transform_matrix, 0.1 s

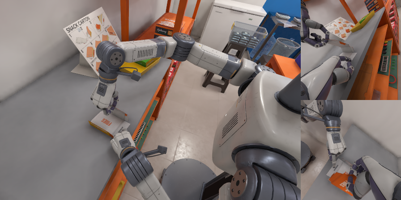R 541 108 116, 0 -33 -94, 1 94 -33, 0, tips 18 36 106, 20 49 108, 6 45 62, -10 43 56, -22 41 51. L 446 166 -9, 21 -16 -97, -78 58 -26, 0, tips 33 -78 95, 29 -110 121, 5 -40 64, -10 -37 59, -22 -38 55. Base. Camera 282 397 579, 24 -65 -72, -88 -45 11
right matrix: -1.000 0.012 -0.004 0.541 0.012 0.944 -0.331 0.108 0.000 -0.331 -0.944 0.116; gripper: 0.000; thumb: 0.018 0.036 0.106; index: 0.020 0.049 0.108; middle: 0.006 0.045 0.062; ring: -0.010 0.043 0.056; little: -0.022 0.041 0.051
left matrix: -0.597 -0.775 0.208 0.446 -0.803 0.575 -0.158 0.166 0.002 -0.261 -0.965 -0.009; gripper: 0.000; thumb: 0.033 -0.078 0.095; index: 0.029 -0.110 0.121; middle: 0.005 -0.040 0.064; ring: -0.010 -0.037 0.059; little: -0.022 -0.038 0.055
base: 0.000 0.000 0.000

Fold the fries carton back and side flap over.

right matrix: -1.000 0.015 -0.008 0.541 0.016 0.981 -0.192 0.080 0.005 -0.192 -0.981 0.123; gripper: 0.003; thumb: 0.017 0.029 0.106; index: 0.020 0.059 0.108; middle: 0.006 0.044 0.064; ring: -0.010 0.043 0.057; little: -0.021 0.041 0.052
left matrix: -0.597 -0.782 0.181 0.446 -0.802 0.581 -0.135 0.166 0.001 -0.226 -0.974 -0.017; index: 0.028 -0.100 0.125; little: -0.022 -0.038 0.054
